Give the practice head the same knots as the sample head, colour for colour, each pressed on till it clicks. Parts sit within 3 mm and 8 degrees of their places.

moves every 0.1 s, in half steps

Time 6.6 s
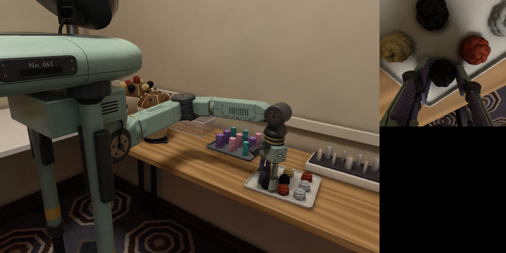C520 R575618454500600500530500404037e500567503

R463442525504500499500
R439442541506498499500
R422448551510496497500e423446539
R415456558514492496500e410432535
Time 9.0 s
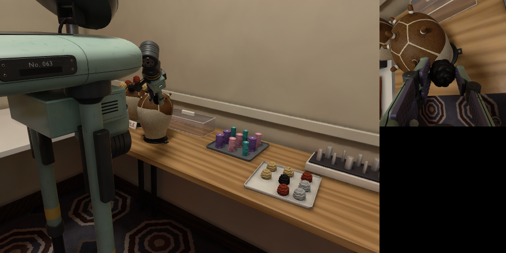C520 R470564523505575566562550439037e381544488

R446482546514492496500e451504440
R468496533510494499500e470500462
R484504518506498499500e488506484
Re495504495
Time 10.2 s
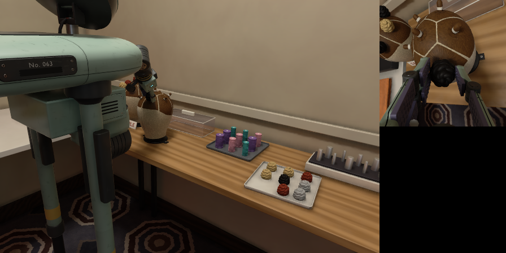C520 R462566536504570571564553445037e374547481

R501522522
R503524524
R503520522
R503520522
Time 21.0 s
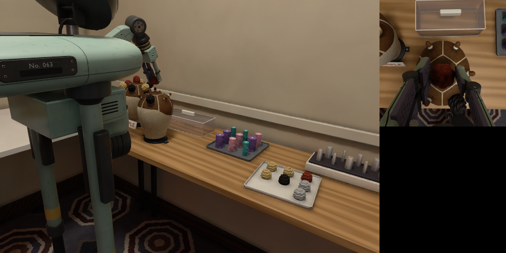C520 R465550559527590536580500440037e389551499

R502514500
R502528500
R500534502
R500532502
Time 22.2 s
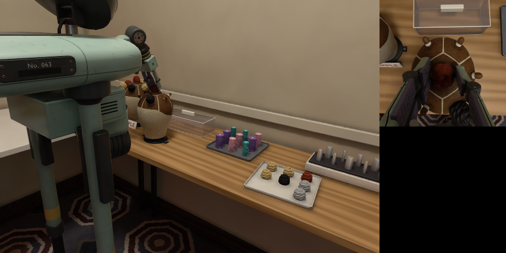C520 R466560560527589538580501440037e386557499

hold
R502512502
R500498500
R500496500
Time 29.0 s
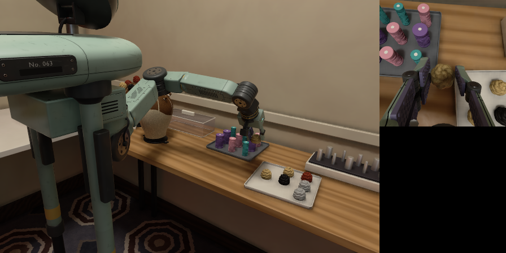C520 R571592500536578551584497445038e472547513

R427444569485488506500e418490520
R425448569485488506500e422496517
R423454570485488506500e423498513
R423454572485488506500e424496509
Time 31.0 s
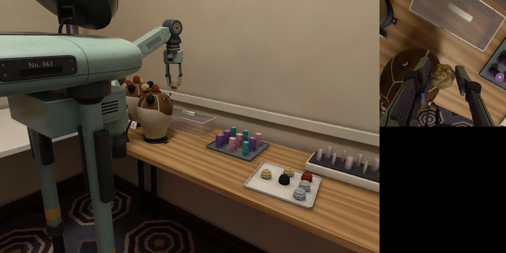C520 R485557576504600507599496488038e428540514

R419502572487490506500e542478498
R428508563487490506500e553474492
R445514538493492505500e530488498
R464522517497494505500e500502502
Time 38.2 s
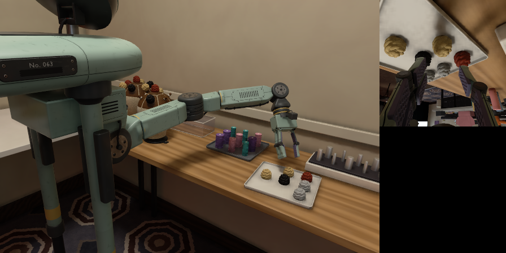C520 R601605481511581442598500519050e506566497

hold
hold
R501524494
R500548486
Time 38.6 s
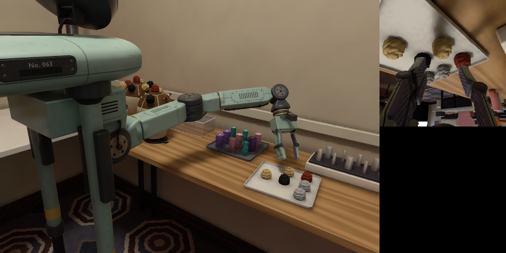C520 R601608480512581443598500519050e506567498

R502558484
R502550486
R501534490
R501522494500500500476
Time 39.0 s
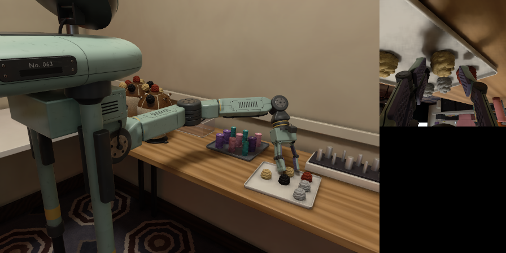C520 R602617478512581442598500519050e505572499

R500510500
R500504500
R500502500
hold
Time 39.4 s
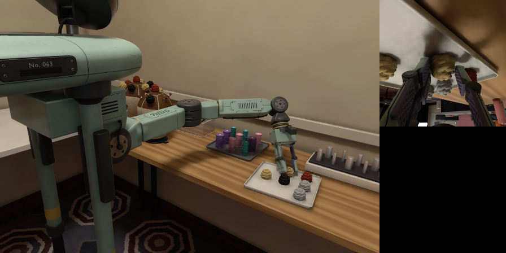C520 R602618478512581443598500519038e505573499

hold
hold
hold
R496480503
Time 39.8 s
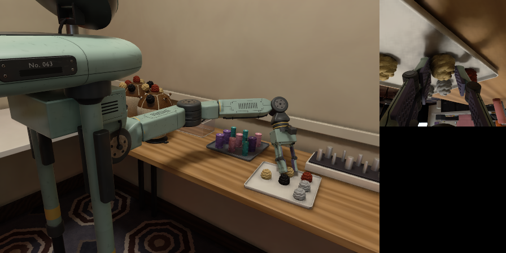C520 R602618478512581443598500519037e505573499

R487458508
R465440521502498502500
R442440532505496503500
R427448543509490505500
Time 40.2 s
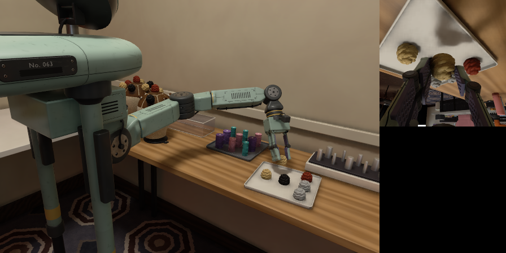C520 R593606483512583445598500522037e498567504

R416456548513484508500e412452551
R412460551516482510500e405444542
R410462551518482510500
R411464553518480510500
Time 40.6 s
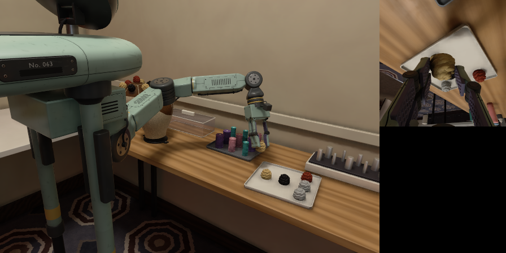C520 R574598493514590458594502535037e479556514

R411464553518480510500
R411464553520480509500
R410462551520480511500e420458505
R411462553518480512500e426474504
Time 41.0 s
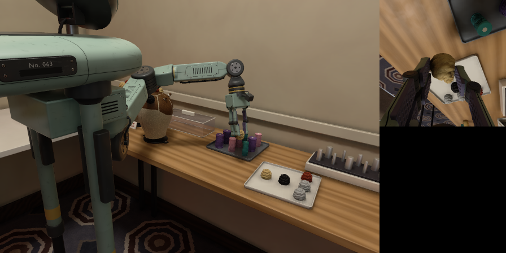C520 R555590504513595473587502550037e460546516

R413462553518480510500e428476502
R413462553518480510500e432486502
R411458553520478511500e433480495
R411460555520478511500
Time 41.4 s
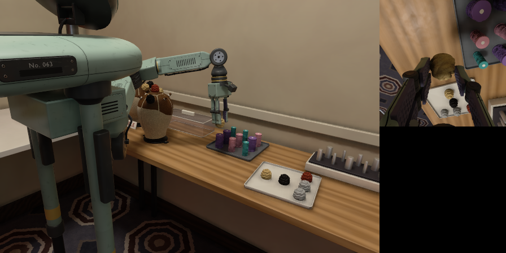C520 R536582515510599487578500562037e444543516

R411458555520480511500
R411458553520480509500
R412460551520480509500e442488488
R411460553520478511500e446494488
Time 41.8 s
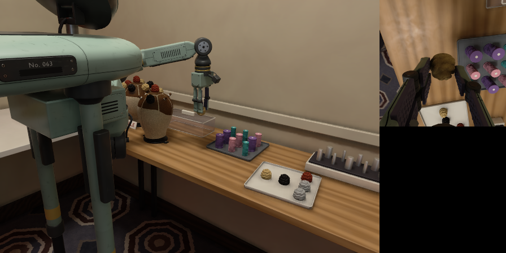C520 R517573526504600503568495573037e430536512

R413462553518478512500
R413460553518478512500
R413458553520480509500
R416462550520480509500
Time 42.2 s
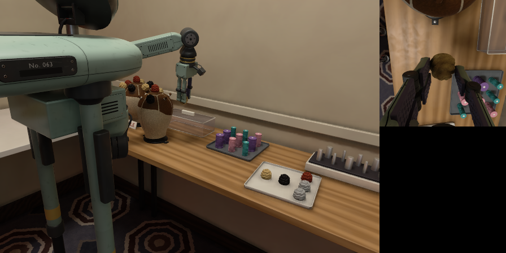C520 R498564537495599516556489582037e419532507

R424468545518482510500
R441484537513486508500
R459500526509490505500
R480506515505494503500
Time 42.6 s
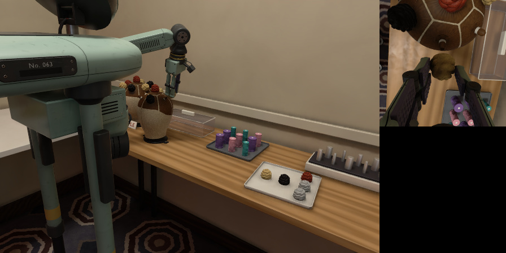C520 R487562543489597524549485586037e412529502

R495504505502498502500
R500500500
hold
R498500502
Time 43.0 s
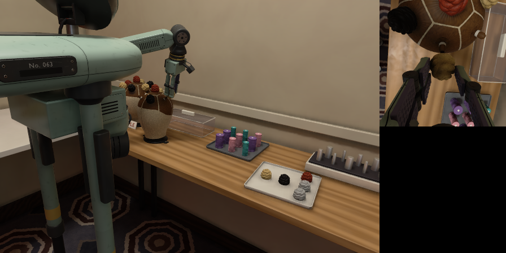C520 R486562544488596524549484586037e411529502

R493508507
R483516510
R480520513
R480520515
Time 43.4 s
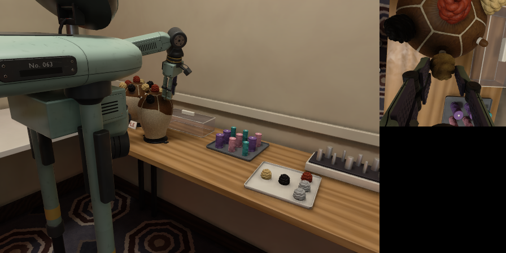C520 R483565546488596524549484586037e409531502

R482522515
R484522512
R487520510
R491522509
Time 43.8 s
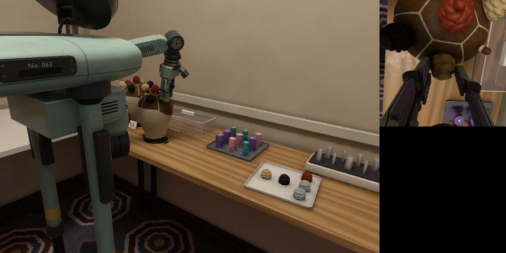C520 R481568548489596525549484586037e406533502

R492524511
R490524512
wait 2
R497510505
R502498500
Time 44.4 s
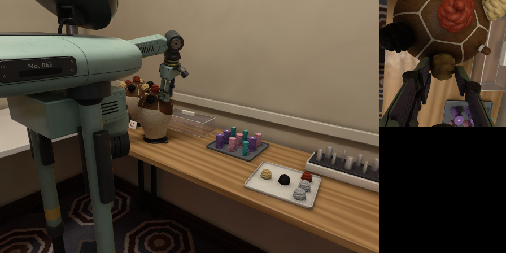C520 R481568548489596525549484586037e406533502

R502496498
hold
R500494500
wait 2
R502494500500498500513
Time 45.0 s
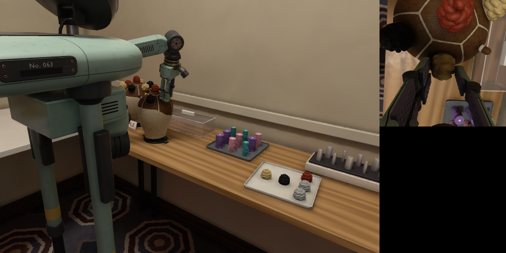C520 R481568548489596524549484586037e406533502

hold
hold
hold
hold
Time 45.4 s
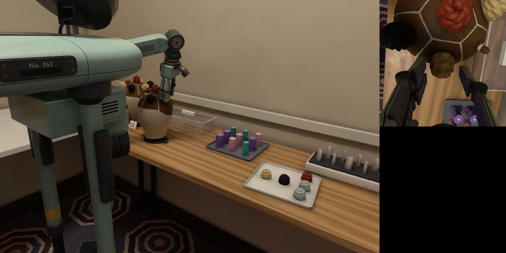C520 R481567547489596524548484586050e407532502

hold
R507494493
R518482481
R538482466
R559498449
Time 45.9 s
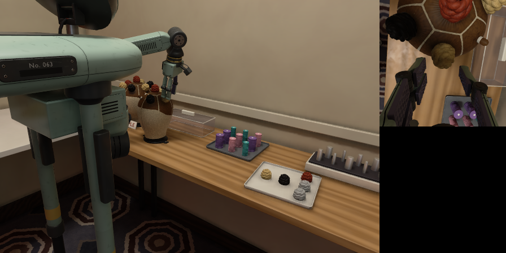C520 R485564544489596524548484586050e410530502

R574518439498500502500
R580528436496500503500e561506528
R582534436496502503500e568522537
R582536436496502501500e571518530
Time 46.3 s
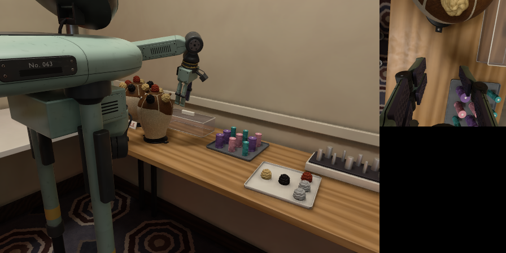C520 R502569531487596523549486586050e422531507

R582536436496502501500
R580534436
R584534436496500501500
R582532436496500503500
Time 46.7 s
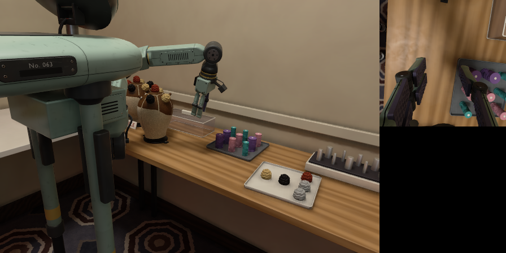C520 R519577517486597521550489586050e439531510

R580530436496502503500
R582532434
R580532438496500501500
R580532438496500501500
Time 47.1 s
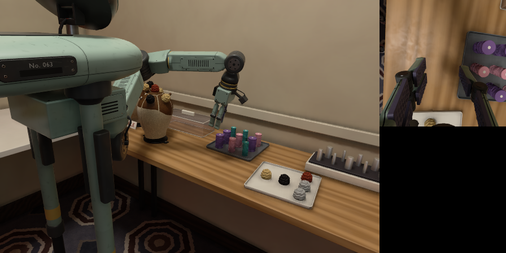C520 R535583505484597519550491586050e458532510

R580532436496502501500
R580532436496502503500
R580532436
R580532436496500501500
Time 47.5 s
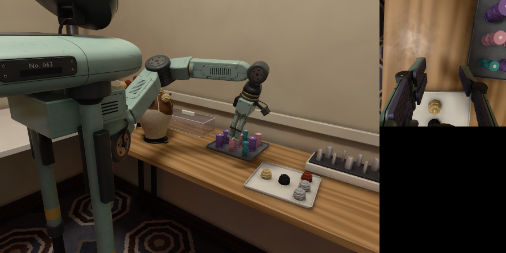C520 R554590490482597516551495586050e479536505

R580532438496500501500
R584534436496500503500
R580532438498502502500
R575530443498502500500
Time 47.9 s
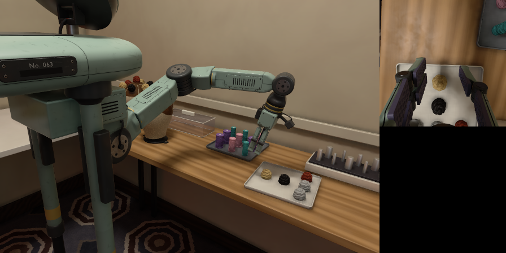C520 R572597477480597514551498586050e498542496

R560530455498500500500e558518453
R538534472498500500500e536514471
R518526487
R506514497
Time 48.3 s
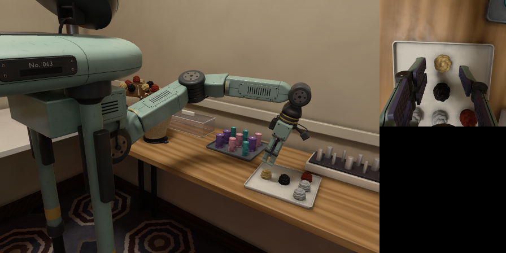C520 R581604470479597513551500586050e507546489

hold
hold
hold
R498526502
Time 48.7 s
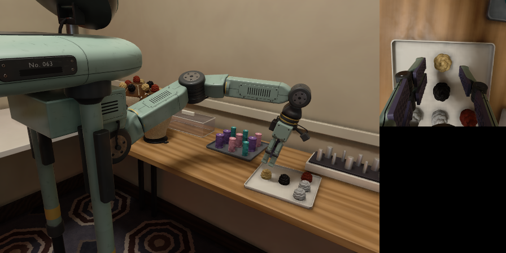C520 R581604470479597513551500586050e507546489

R497552505
R495562505
R495552505
R494538503
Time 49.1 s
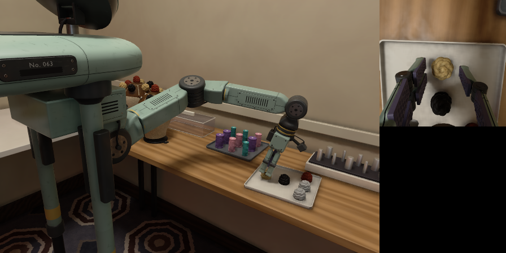C520 R580615471479597513551500586050e507551492

R498524500500500500476
R500512500
R500506500
R500502500
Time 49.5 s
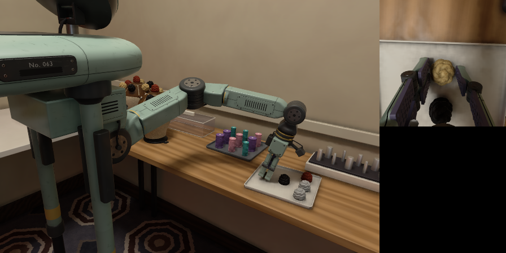C520 R580619471479597513551500586039e507552493

hold
hold
R496478503500500500490
R491454505
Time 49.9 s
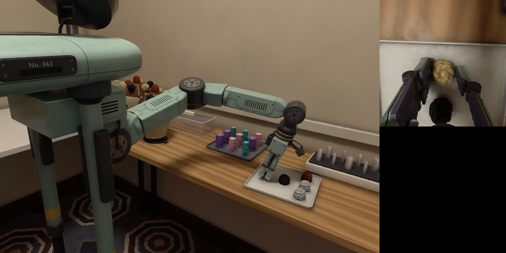C520 R579617471479597513551500586038e507552493

R476428514500500498500
R459418522499500496500
R442416532501498494500
R431422538501496492500
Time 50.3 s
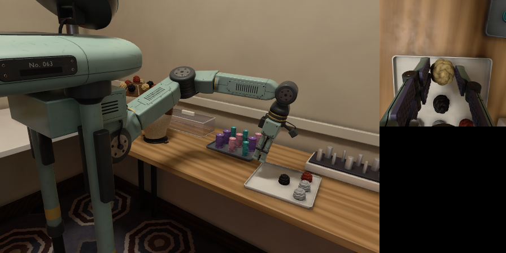C520 R571601475483598513551497586038e497542497

R425430541503496490500e407464545
R423436543502496488500e404482548
R418440546502496486500e395482543
R416444546502494488500e397494541
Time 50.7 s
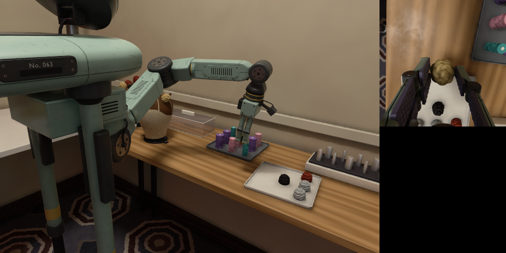C520 R555587484492599515548491587038e475536507

R414446547502494488500e397508541
R412450549502496488500e394510533
R410454549502496488500
R408456549502496486500
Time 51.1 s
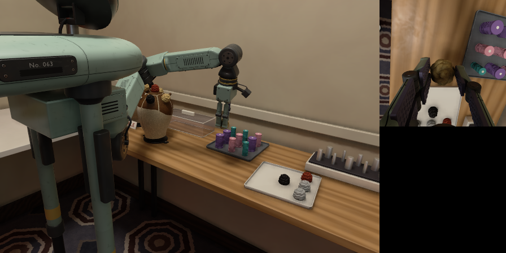C520 R536576494502599517544484588038e452537513

R410458549502494486500
R408460551502494488500e382506497
R408462551502496488500e381508489
R406464552502496486500e385522486
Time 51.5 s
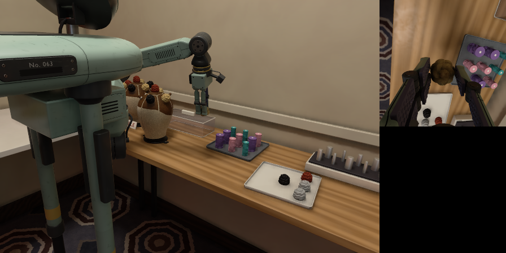C520 R517568504512597519539478589038e427538513

R406466552502496486500
R405468554504496487500e391524469
R406468552504494487500e391514455
R404470552502494486500e396522452
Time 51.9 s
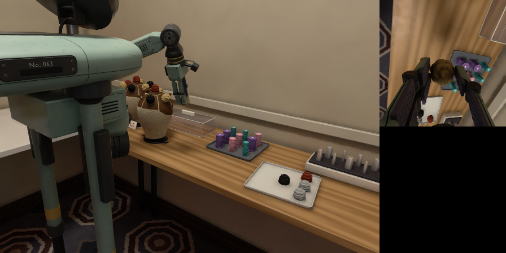C520 R497560515522595522533471590038e403543506

R404474552502496486500e404526449
R403476554502496486500e404518435
R404478552504496485500e417524439
R406482550504496487500e429526441
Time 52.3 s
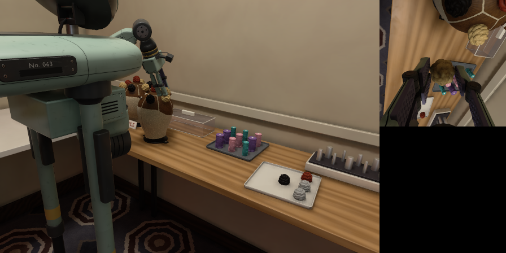C520 R476555525532592525527466590038e383549494

R405490554504494487500e435528441
R405494554502494486500e447538451
R403500556502496486500e454554462
R405508556504496485500
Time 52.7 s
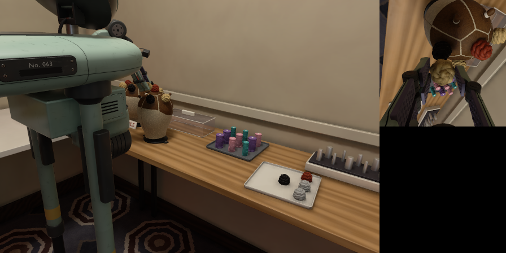C520 R455554537540587528521462590038e371558483

R415520555504496487500
R428528551503496490500
R457536540503496492500
R484536529501496494500
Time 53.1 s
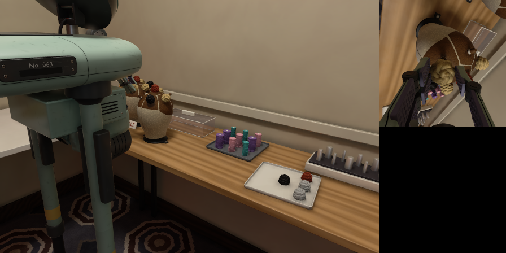C520 R440559547547582531515458590038e367570479

R500524512
hold
R502500500502500500500
hold
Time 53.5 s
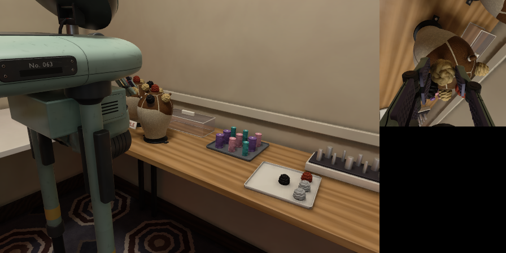C520 R440562549548582532513457590038e366573479

hold
R510510501
R519520503
R523524507
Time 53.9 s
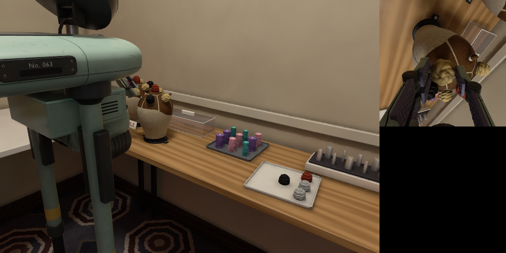C520 R442564549548582532513457589038e367574480

R523524507
R521522507
R521522507
R517520506
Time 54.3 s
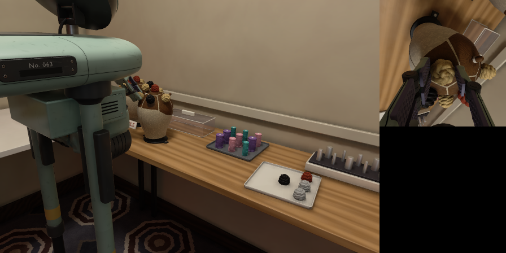C520 R446568550548582532513457589038e368576481

R519524507
R520526509
R520526509
hold
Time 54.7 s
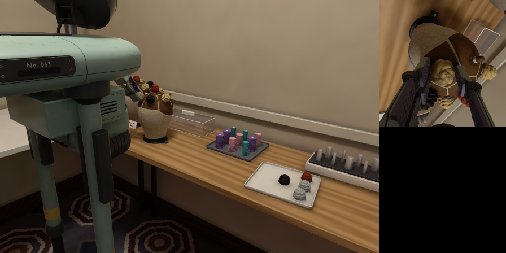C520 R447569550548581533513457589038e368576482

hold
hold
hold
R507508503
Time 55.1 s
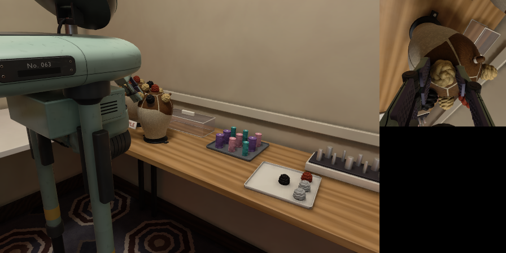C520 R447569551548581533513457589038e368576482

R498498498
R496494499
hold
hold
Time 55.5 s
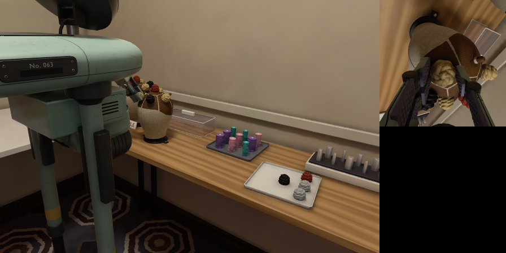C520 R447569551548582532513457589038e368576481

R498494498498500500512
hold
hold
hold
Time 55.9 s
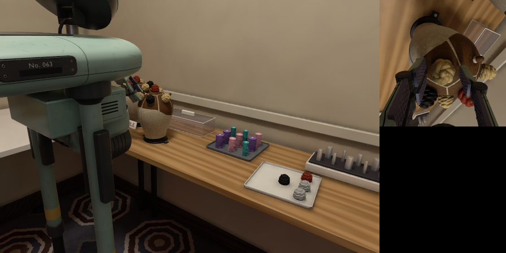C520 R446568550548582532513458590050e368575481

hold
hold
R495492493
R488474484
R499462466500500498500
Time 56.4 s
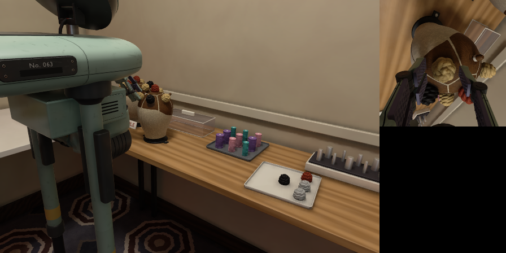C520 R445566549548582532513458590050e367574481

R529462445
R559470435498498498500
R580480436495496497500
R590488437493494495500
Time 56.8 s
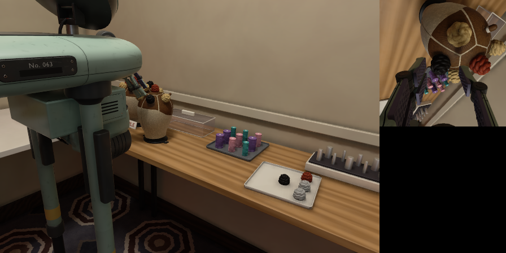C520 R456559536549581531511459590050e368568481

R593496440493494493500
R595500440491494493500
R595504442491494493500
R595508442493494491500
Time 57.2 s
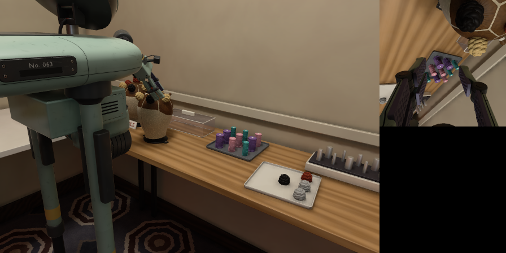C520 R476559524551581529504464593050e373560486

R595512444493494491500
R595514444491494491500
R593516444491494493500e544450528
R593518442493494493500
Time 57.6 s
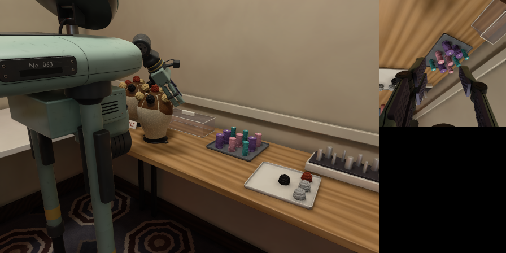C520 R496562512553580527498469595050e381551492

R595520442493494491500
R597522442491494491500
R593522444493494491500e582474549
R591522445493494493500e598496563
